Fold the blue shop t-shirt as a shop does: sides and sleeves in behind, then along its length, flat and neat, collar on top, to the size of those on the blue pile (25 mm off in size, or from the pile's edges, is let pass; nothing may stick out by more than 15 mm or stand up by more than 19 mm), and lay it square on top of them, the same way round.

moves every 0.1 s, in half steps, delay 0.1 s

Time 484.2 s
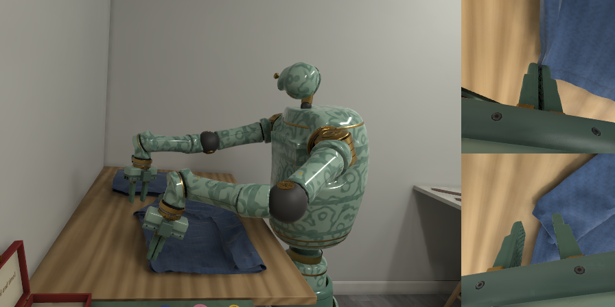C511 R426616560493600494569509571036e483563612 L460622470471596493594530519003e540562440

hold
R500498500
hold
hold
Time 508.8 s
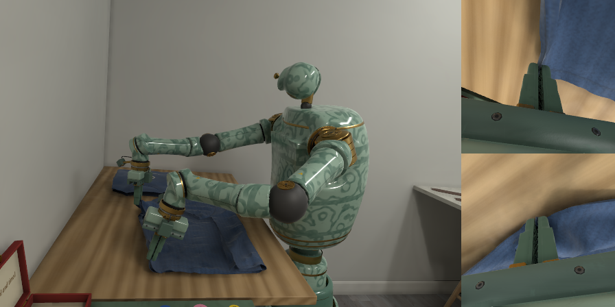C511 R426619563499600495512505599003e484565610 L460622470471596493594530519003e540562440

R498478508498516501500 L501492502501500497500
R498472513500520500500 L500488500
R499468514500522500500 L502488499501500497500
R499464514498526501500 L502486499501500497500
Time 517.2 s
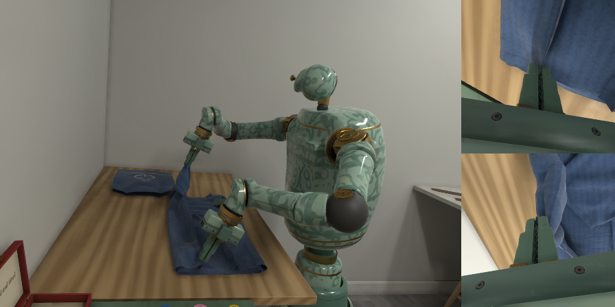C511 R465585592464593493591537519003e506556662 L494622477458590492589543517003e572562435

R418472483500500500500
R419478484
R422486485
R425494486
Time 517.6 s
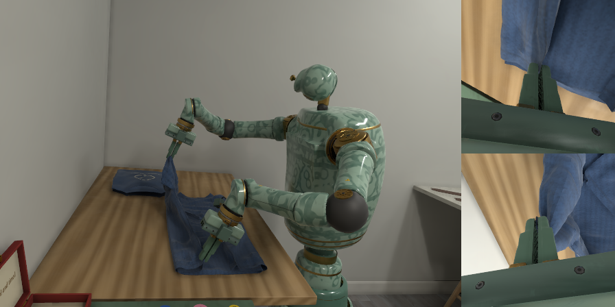C511 R446579587466594493592535519003e500553651 L494622477458590492589543517003e572562435

R430506487498502501500
R438516490
R448526493501500502500
R455532494501500502500
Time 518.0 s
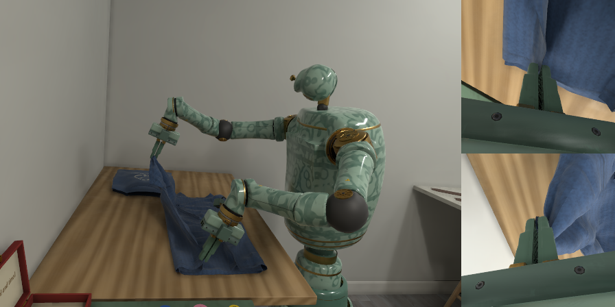C511 R431580585467594493592534518003e497553640 L494622477458590492589543517003e572562435

R461534497
R468530498
R483518498
hold
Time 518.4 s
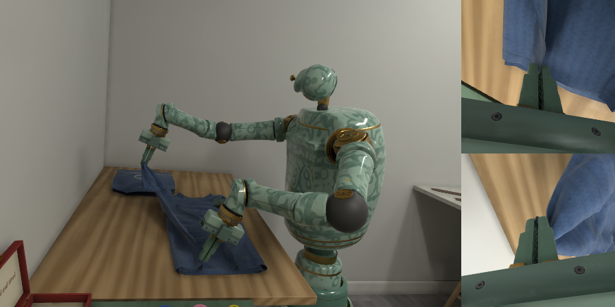C511 R424586584467594493592534519003e496554633 L494622477458590492589543517003e572562435

hold
hold
hold
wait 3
R516502504
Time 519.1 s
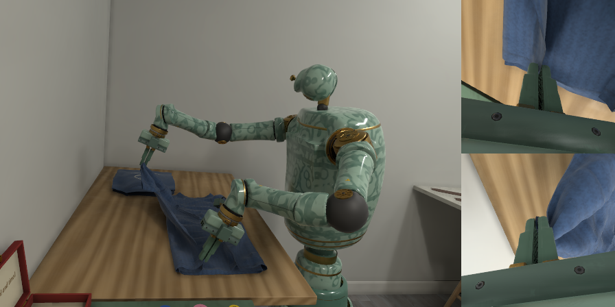C511 R424587584466594493592535518003e496554633 L494622477458590492589543517003e572562435

R533504509
R545506513
R552506514
R559506514500500500500
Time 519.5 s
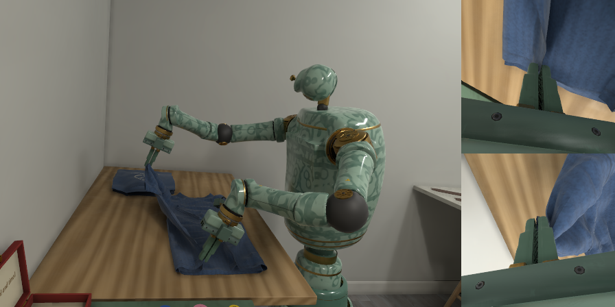C511 R428588585465594493592535518003e497557639 L494622477458590492589543517003e572562435

R562504515
R567504516500500500500
R572504516
R575508517500500500500e523512547
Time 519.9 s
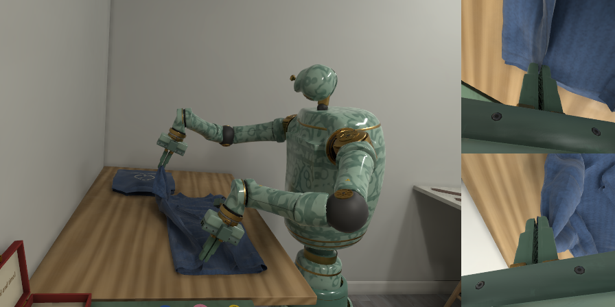C511 R440589588464593493591536518003e501560650 L494622477458590492589543517003e572562435

R576512516
R576518516500500500500
R576524516
R575530514500500500500
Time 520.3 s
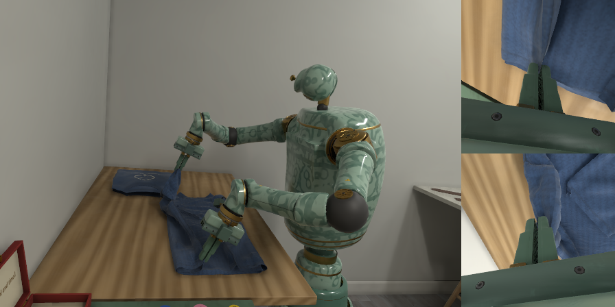C511 R458592592463593492591538518003e506562660 L494622477458590492589543517003e572562435

R573536513
R568542514501500502500
R565546513
R560548511
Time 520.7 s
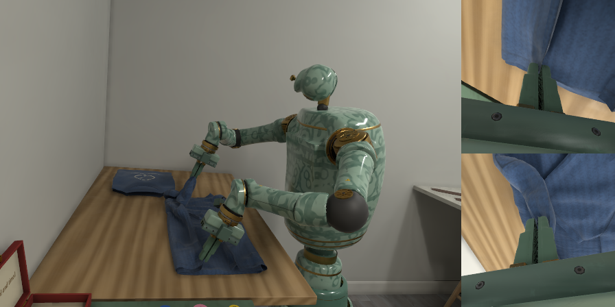C511 R473600595462592493590539518003e512565668 L494622477458590492589543517003e572562435

R554548510498500501500
R549548509
R544546509
R541542506501500502500
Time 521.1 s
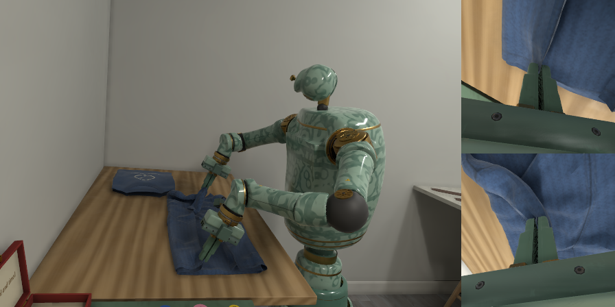C511 R485610597461592492590539518003e518570673 L494622477458590492589543517003e572562435

R536540507
R531536505
R525530504
R515516503
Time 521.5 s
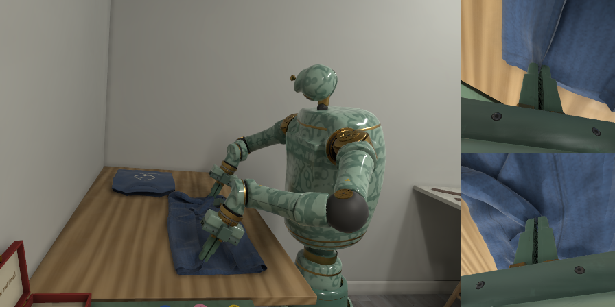C511 R493619599461592492590540518003e523574675 L494622477458590492589543517003e572562435

hold
hold
R500500500
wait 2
R505508501499500503500 L503508501500500504500
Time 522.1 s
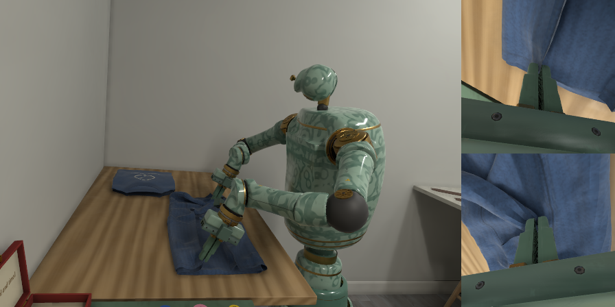C511 R495622599461592492590540518003e524575675 L494622477458590492589543517003e572562435

R508518502499500505500 L505518501500500507500
R511522503499500505500 L507520500498500508500
R509520504499500505500 L505518501499500505500
R506512503 L503512501500500504500
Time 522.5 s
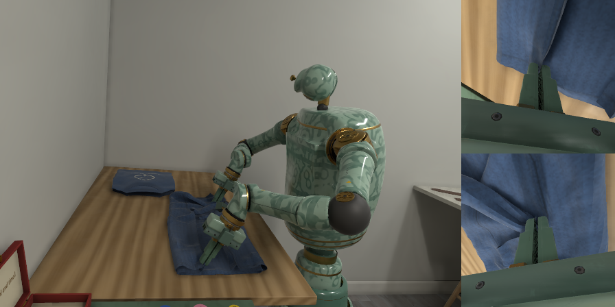C511 R496625599458591492589542518003e527577676 L495625477454588491587547517003e573564435

hold
hold
hold
hold
R500498500500502500510 L500498500500500500510
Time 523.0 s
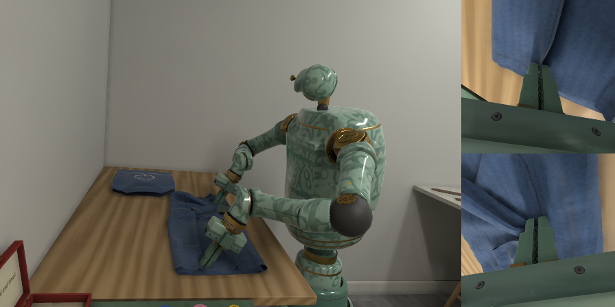C511 R497626600457590491588544518003e528577677 L495627478453588491586548517003e574564435

hold
hold
hold
R501498502500500500509 L502498499500498500509
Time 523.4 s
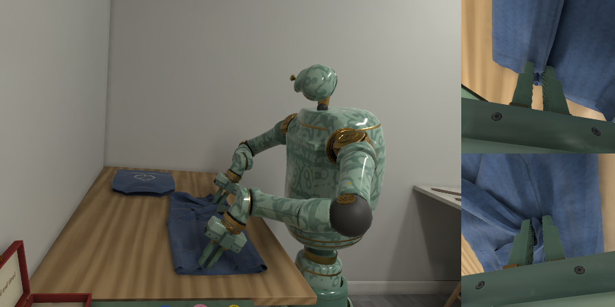C511 R497626600457590492588544517013e528577676 L495627478453588491586548517013e574564435

R501496502 L503496501
R503490501 L505490501
R510478501 L510478501
R515468503 L515468503499500498500
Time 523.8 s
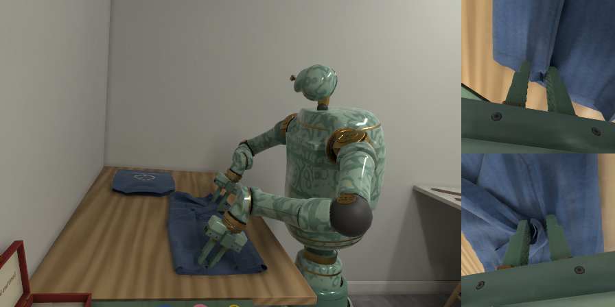C511 R497625600457590492588544517022e528577677 L496626478453588491586548518022e574564435

R511466503500500496500 L514466501500500493500
R504470500501500490500 L510470501502500487500
R502468499504500486500 L505468501502500483500
R502464499503500485500 L508466502502500480500
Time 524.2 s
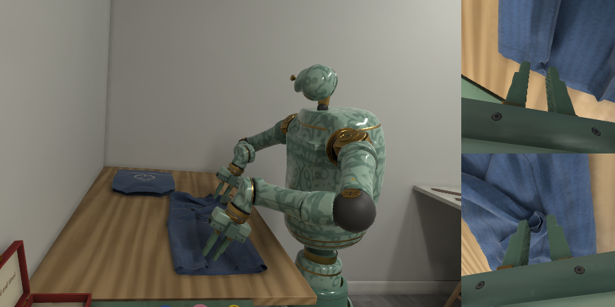C511 R499619600460591492590541517022e526574677 L499619478457590491588544518022e575561434

R503468501503500485500 L508468502504500479500
R503474501502500487500 L508472502503500482500
R503484501 L505484501
R501494502501500497500 L503494501
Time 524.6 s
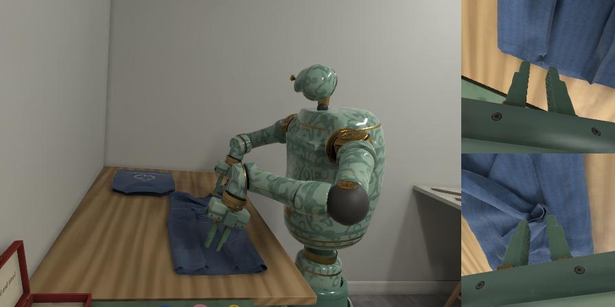C511 R499612600470595494593531518022e521569676 L500613478470595494593531519022e571557434

Re500506496
hold
hold
R489500497502494499514
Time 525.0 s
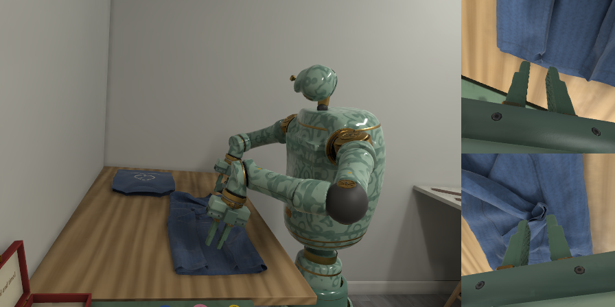C511 R499612600471596494594529518022e521570675 L500612479471596494594530519022e570557434

R477500492504486495500
R466500490504478491500
R461502488506474490500
R457506486506472490500
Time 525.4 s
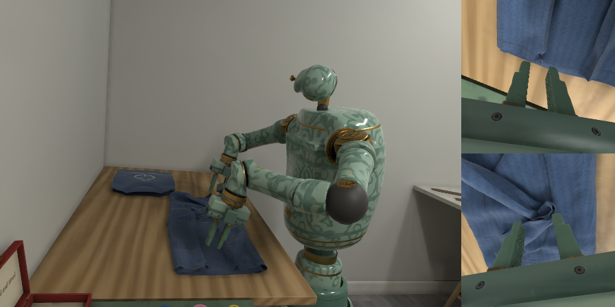C511 R495612599475597494593526528036e519570673 L500612479471595494594530519022e570557434

R453508483506472490500
R451512483507470489500
R451516480507468489500
R457522478506470490500
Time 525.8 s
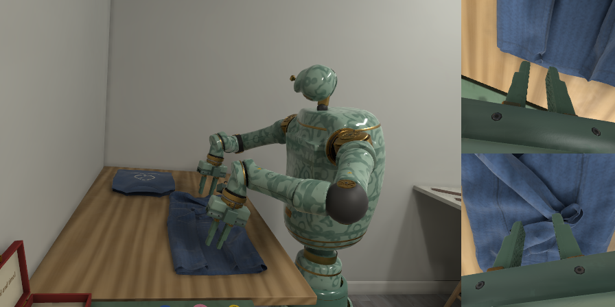C511 R485614595485599495586516548036e514571667 L500612479471595494594530519022e570557434

R466528481506470490500
R474534487506472490500
R483536491506474490500
R491534496505478493500
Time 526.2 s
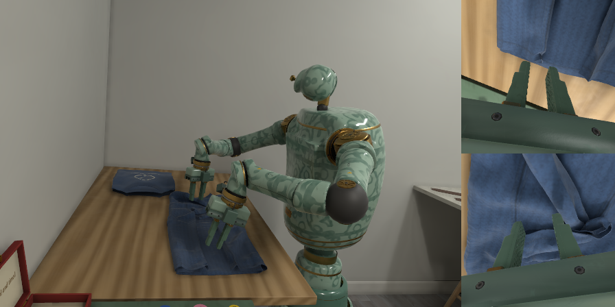C511 R477620591495600497574506567036e510574658 L500612479471595494594530519022e570557434

R496530498504482495500
R500522496
R508512493
R518504487500500500500
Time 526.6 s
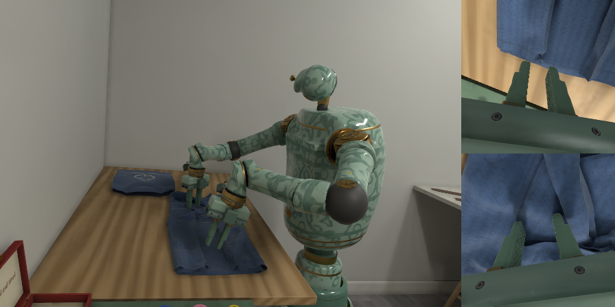C511 R475626590499600500565500576036e510577654 L500612479471595494594530519022e570557434

R525498479
R527498475e502508487
R530498476
R530498476
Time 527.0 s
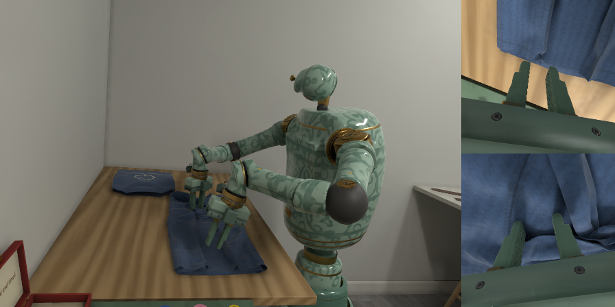C511 R480627586500600500565500576036e510578652 L500612478471595494594530519022e570557434

R530498476
R532498475
R532498475
R530498476
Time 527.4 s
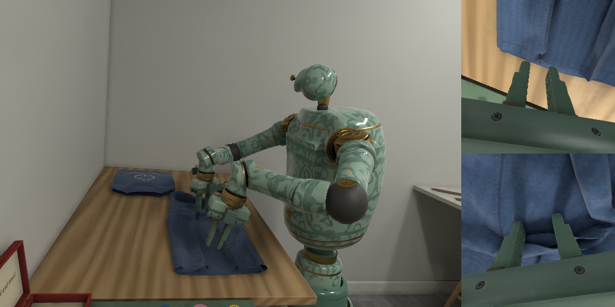C511 R486627581499600500565500576036e510579650 L500612479471596494594530519022e570557434

R529498474
R529498474
R530498476
R530498476
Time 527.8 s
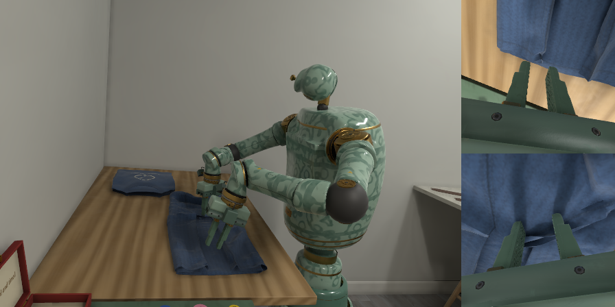C511 R493626575499600500565500576036e509579646 L500612479471595494594530519022e570557434

R528494477
R522482482
R513462490
R500440512
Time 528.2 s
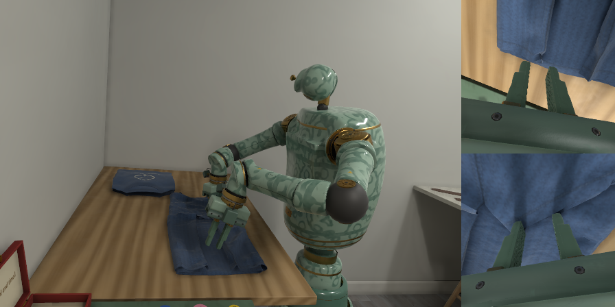C511 R498625571499600500565500576036e507578643 L500612479471595494594530519022e570557434

R489428532e484452528
R490450527
R497482511
hold
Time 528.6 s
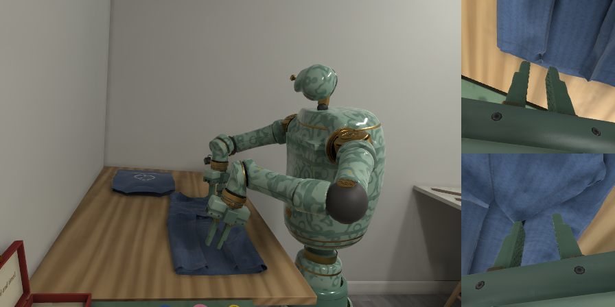C511 R497613575499600500565501576036e504570646 L500612479471595494594530519022e570557434

hold
hold
hold
L499500503 B500501500
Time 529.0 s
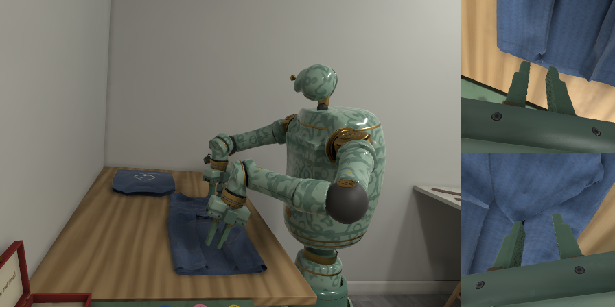C511 R497613575500600500565500576036e504570646 L500612479471595494594530519022e570557434

L499500505 B500503500
L500498507 B500504500
L498498508 B500505500
L498500513 B499506500
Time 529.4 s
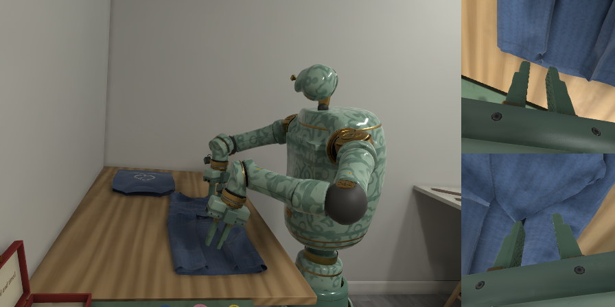C511 R498613574500600500565500576036e504570645 L500612478471595494594530519022e570557434

L497500515 B499507500
L497498515 B499508500
L497498518 B500509500
L495500519 B499510500
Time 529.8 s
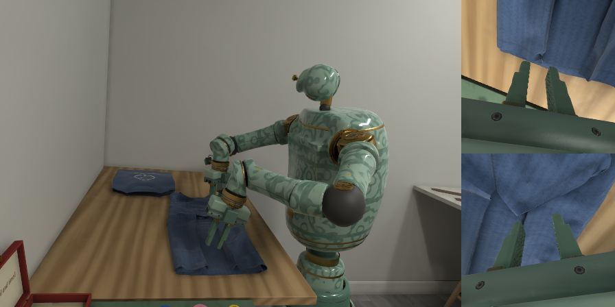C511 R499613571500600500565500576036e505570643 L500612479471595494594530519022e568558432

L494500522 B499511500
L495498524 B499512500
L495498524 B499513500
L493500527 B499514500
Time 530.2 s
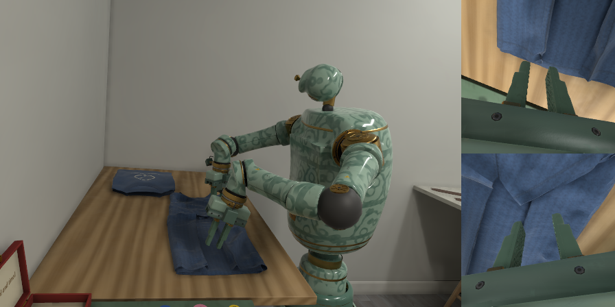C511 R500613567500600500565500576036e506570638 L500612479471595494594530519022e565559429

L494500529 B499515500
L494498529 B499515500
L492498530 B499515500
L493498532 B499516500
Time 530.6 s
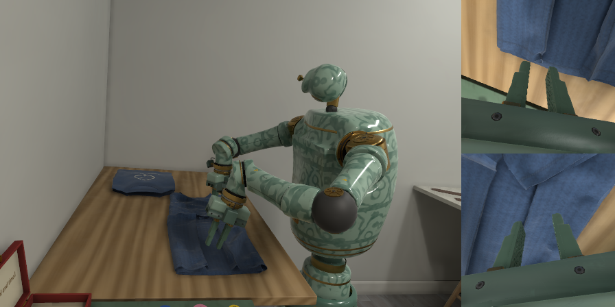C511 R502613560500600500565500576036e508570632 L500612479471595494594530519022e562560426

L493500532 B499517500
L493500532 B499517500
L491500533 B499517500
L491498533 B498517500
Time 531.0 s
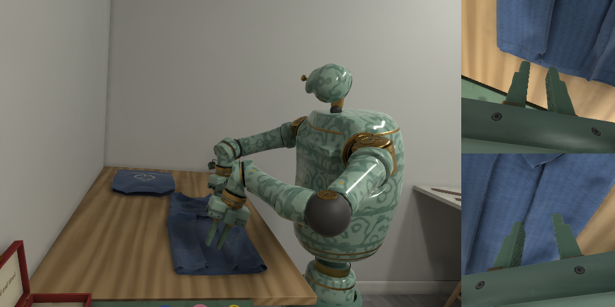C511 R503613553500600500565500576036e510570625 L500612479471596494594530519022e558561423

L491498533 B498517500
L494498534 B499517500
L492498535 B499517500
L491500533 B499517500
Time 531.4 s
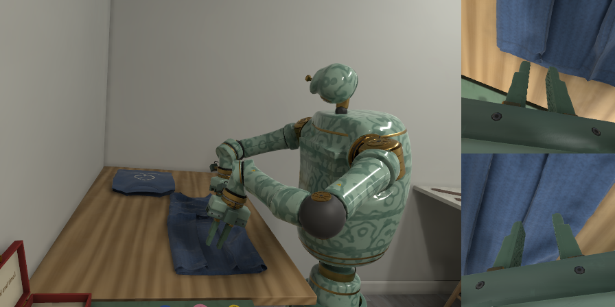C511 R505613546500600500565500576036e512570618 L500612479471595494594530519022e555561421

L493500532 B499516500
L492498530 B499516500
L492498530 B499516500
L494498529 B499515500
